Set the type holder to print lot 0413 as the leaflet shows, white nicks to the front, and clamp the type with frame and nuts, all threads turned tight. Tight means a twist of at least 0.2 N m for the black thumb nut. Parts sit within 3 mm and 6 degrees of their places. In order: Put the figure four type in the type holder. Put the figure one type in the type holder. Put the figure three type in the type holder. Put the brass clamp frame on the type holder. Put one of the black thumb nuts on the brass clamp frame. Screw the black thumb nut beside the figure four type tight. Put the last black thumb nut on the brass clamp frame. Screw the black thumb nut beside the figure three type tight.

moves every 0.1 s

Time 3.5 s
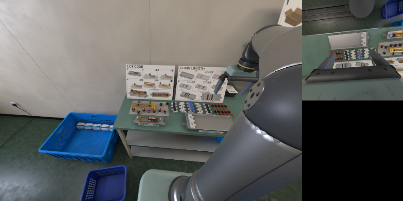C544 R595580347500600500400500509110e546522271

R500500500500500500460
R497503502500501500460
R491507504500503500460
R481513509500506500472
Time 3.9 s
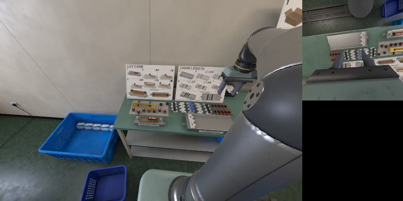C544 R593582348500600500401500512042e545522271

R472520514500510500500
R465526518500514500500
R462529520500517500500
R461529520500519500500
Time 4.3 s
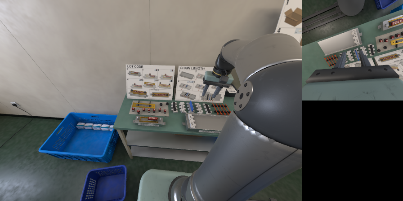C544 R577594356500600500406500534042e543522273

R461529520500521500500
R460529519501522500500
R460529519501523500500
R461529520500524500500
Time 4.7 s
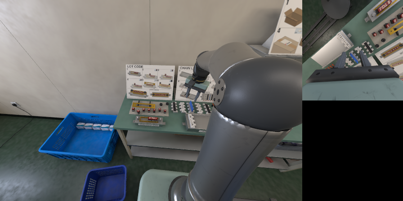C544 R560607365500600500423500564042e538523279

R461529521500525501500
R461529520501525501500
R461529519501525500500
R461529519500525500500e475512523
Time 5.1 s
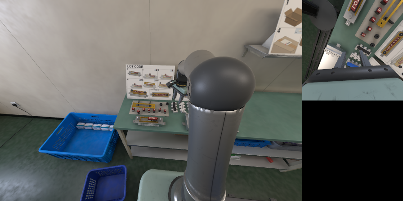C544 R542620373500600500453500588042e531527289

R461529520500524500500
R461529520501522500500
R461529520501521500500
R465532518500519500500
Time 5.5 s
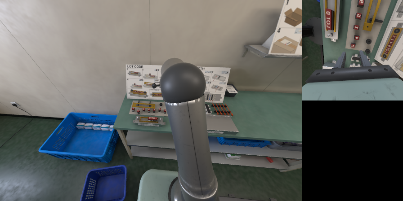C544 R525633382500600500485500599042e519534299

R471537515500517501500
R481537510501513501500
R491533504501509500500
R498525501501506500500
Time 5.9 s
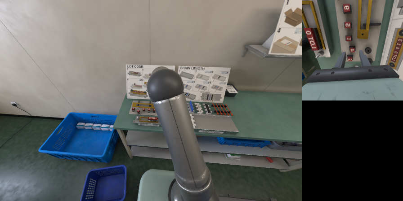C544 R518648385500600500503500600042e511542308

R500516500
R500508500500501500500
hold
hold
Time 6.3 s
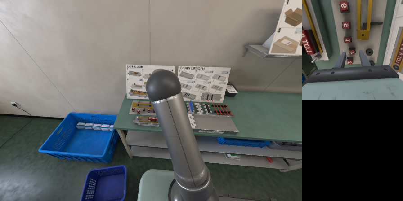C544 R518652385500600500505500600042e510544310

R501501499
R501505499
R500509499
R500513499
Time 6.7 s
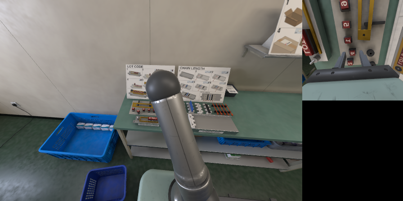C544 R518654385500600500505500600042e510544310

R500516499
R500513500
R500508500
hold
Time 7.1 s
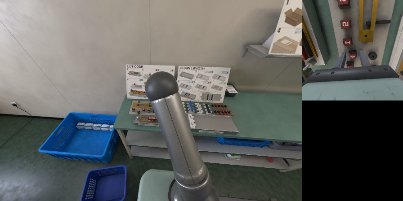C544 R518659385500600500505500600042e509547313

hold
R500500500
hold
R500500500500500500460
R500500500500500500460
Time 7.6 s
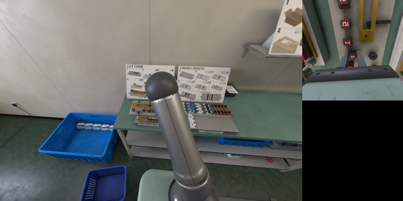C544 R518659385500600500505500600025e509547313

R500500500500500500475
hold
R500499500
R500493500
R500484500
R499471499
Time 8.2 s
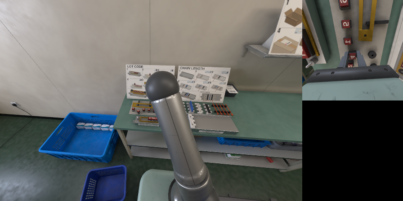C544 R518656385500600500505500600025e510545311

R497460497
R488462487
R477473476500501500500
R469486468
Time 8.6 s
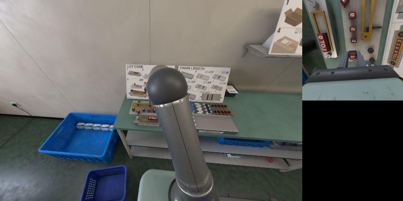C544 R513641379500600501505499600025e511537300

R466495464499501500500
R466500464499502500500
R468501466
R473503472
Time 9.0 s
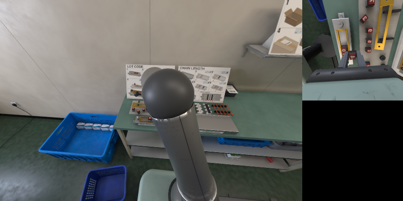C544 R498640363500600500507500600025e509532288

R480505479e494498487
R489508489
R496509496
R499506500
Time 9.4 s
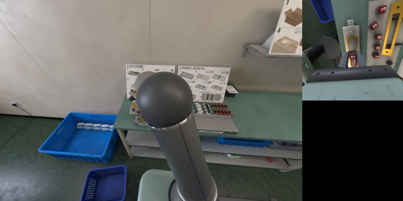C544 R493643357500600500507500600025e507532285

hold
hold
hold
R501503500
R501507500
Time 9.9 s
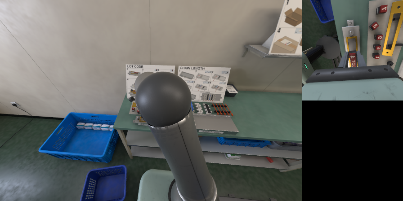C544 R493644358500600500507500600025e507532286

R501510500500501500500
R501511500
R501511500
R501510500
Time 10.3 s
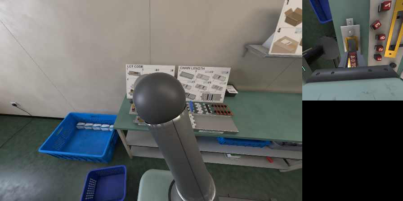C544 R493649358500600500508500600025e505534288

R500509500
R500507500
hold
hold
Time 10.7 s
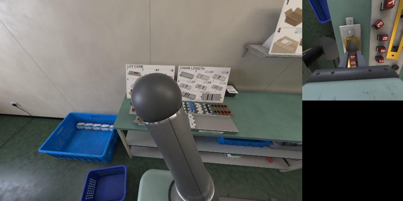C544 R493651358500600500508500600025e504535289

R500501500500500500512
hold
R500500500
hold
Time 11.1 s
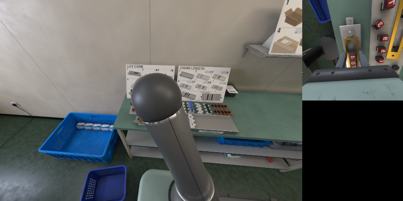C544 R493652357500600500508500600037e504535289

R500498500
R500493500
R501485502
R505476510
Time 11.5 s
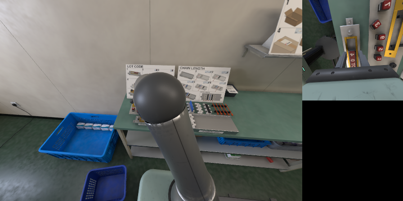C544 R494647358500600500508500600037e505534288

R512473520
R519482532
R524495540
R525506542
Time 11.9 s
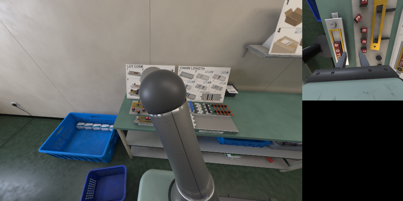C544 R502641373500600500508500600037e507535294

R523512538
R515519525
R507524512
R503520504
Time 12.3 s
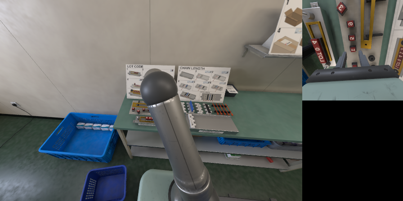C544 R508649383500600500508500600037e507542305

R501513501
R499505500
hold
R500500500
hold
R500501500
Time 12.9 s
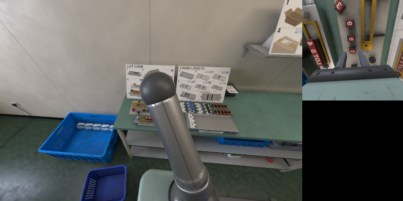C544 R508652383500600500508500600037e506544307

R500505500
R500509500
R500513500
R500515500
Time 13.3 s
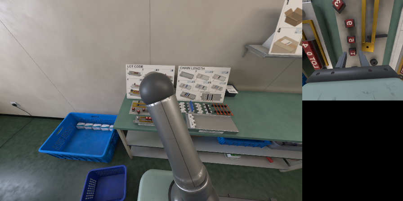C544 R508656383500600500508500600037e505545308

R500513500
R500508500
R500504500500499500500
hold
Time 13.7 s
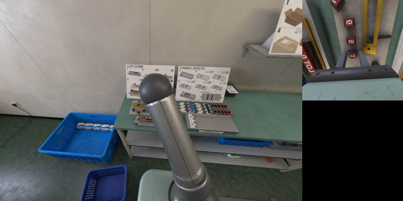C544 R508659383500600500507500600037e505547310

hold
hold
R500499500500500500463
hold
hold
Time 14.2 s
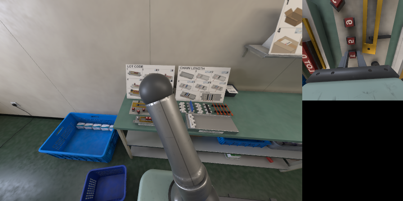C544 R508659383500600500507500600025e505547310

hold
R500497500
R500490500
R500481500500497500500
R500471500500490500500
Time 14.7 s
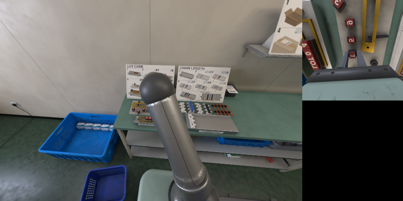C544 R508655383500600500505500600025e506545308

R499468499500479500500
R497473496500466500500
R495480494500458500500
R493485491499455500500e511490490
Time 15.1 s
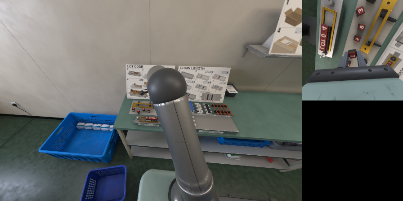C544 R507643381500600501459500591025e512539303

R491490488499455500500e508491491
R489495487500456500500
R490498488500456500500
R490499488499456500500
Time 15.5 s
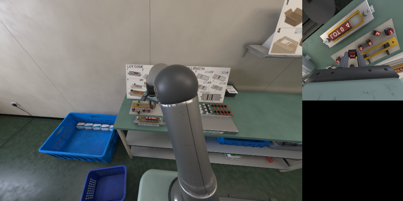C544 R503640376500600500411500545025e516535299

R490499488500456500500
R490500488500455500500
R490500488500455500500
R490500488500456500500
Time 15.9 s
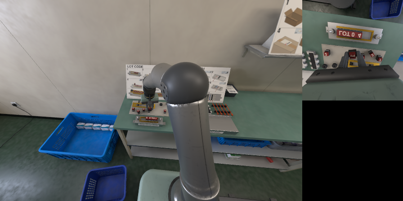C544 R498640370500600500402500478025e520533297

R490500487500456500500
R489500487500456500500
R489500486499457500500
R488500485499456500500
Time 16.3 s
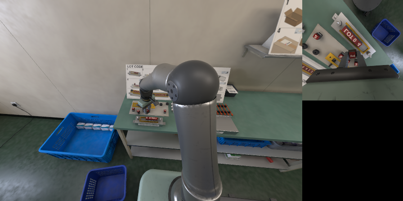C544 R493640365500600500437500422025e523531296

R487502485500457500500
R487504484500460500500
R490507488500471500500
R495509494500486500500
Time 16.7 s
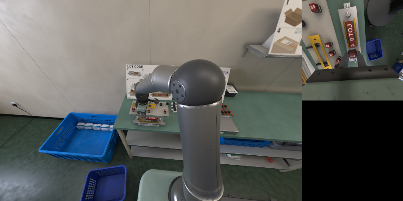C544 R488642358500600500489500401025e524530294

R499507498
hold
hold
R500500500
hold
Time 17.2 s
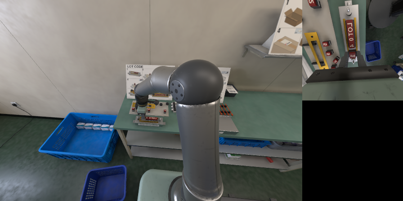C544 R488644358500600500492500400025e524531295

R500502500
R500505500
R501508500
R501510500
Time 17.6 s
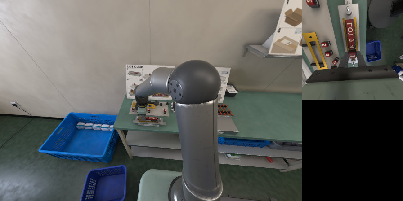C544 R488646358500600500492500400025e524531296

R501511500
R501511500
R501509500e495503503
R500508500
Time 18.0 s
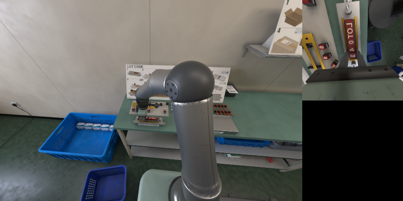C544 R489651358500600500492500400025e522533298

R500506500
hold
hold
R500501500500500500517
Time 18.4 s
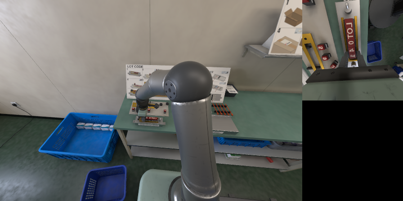C544 R488652358500600500492500400029e522533299

hold
hold
hold
R500496500
R500490500
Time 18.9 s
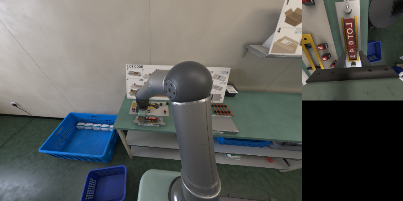C544 R489651358500600500492500400042e522533298

R497481504500497500500
R493473512500493500500
R487475522500485500500
R480487533500474500500
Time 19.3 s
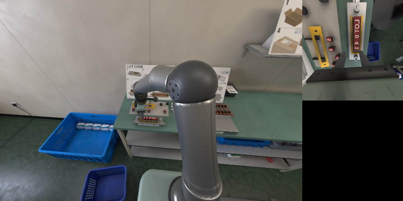C544 R485641363500600500505500400042e523532298

R477501539500468500500
R478511537500468500500
R483517528500472500500
R491522515500480500500
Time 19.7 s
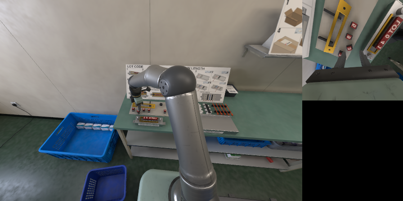C544 R476645378500600499549499413042e519542312

R497521505501488500500
R499515501501495501500
R499509500
R500503500500500500500
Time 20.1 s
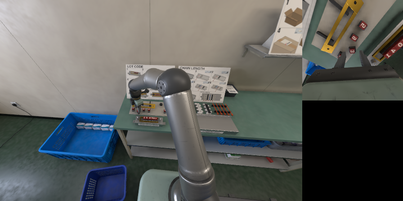C544 R475652379500600500559500419042e519546316

hold
hold
hold
R500505501
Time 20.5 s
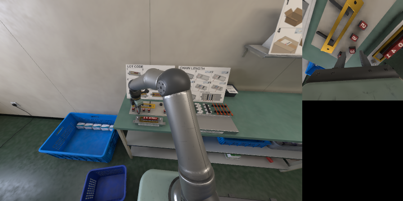C544 R475652379500600500559500419042e519546316

R500510501
R500514500
R500515500
R500513500
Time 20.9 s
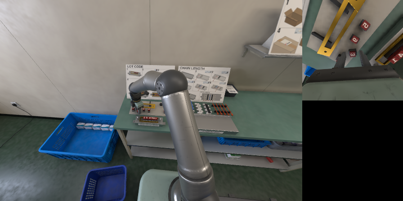C544 R475658380500600500559500419042e518548318

R500508500
R500503500
R500501500
hold
hold
